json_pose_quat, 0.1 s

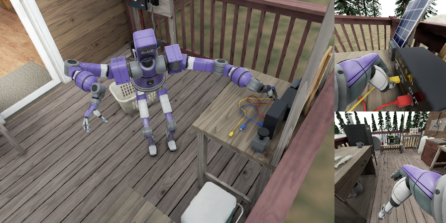R 481 -381 155, 54 20 -82, 34 -94 0, 96, tips 15 -12 123, 21 106 124, 4 106 125, -13 107 122. L 498 757 52, 43 39 -82, 68 -74 0, 4, tips 15 -32 124, 16 -59 125, 6 -45 63, -10 -42 56. Base. Camera 1546 -80 1256, -69 8 -72, 21 97 -10
{"right": {"position": [0.481, -0.381, 0.155], "rotation": [0.051, -0.939, -0.166, -0.297], "gripper": 0.096, "thumb": [0.015, -0.012, 0.123], "index": [0.021, 0.106, 0.124], "middle": [0.004, 0.106, 0.125], "ring": [-0.013, 0.107, 0.122]}, "left": {"position": [0.498, 0.757, 0.052], "rotation": [0.109, -0.888, -0.346, -0.283], "gripper": 0.004, "thumb": [0.015, -0.032, 0.124], "index": [0.016, -0.059, 0.125], "middle": [0.006, -0.045, 0.063], "ring": [-0.010, -0.042, 0.056]}, "base": [0.000, 0.000, 0.000]}

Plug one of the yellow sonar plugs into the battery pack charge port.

{"left": {"position": [0.502, 0.759, 0.052], "rotation": [0.109, -0.888, -0.346, -0.284], "gripper": 0.000, "thumb": [0.019, -0.066, 0.108], "index": [0.023, -0.026, 0.107], "middle": [0.006, -0.045, 0.062]}}
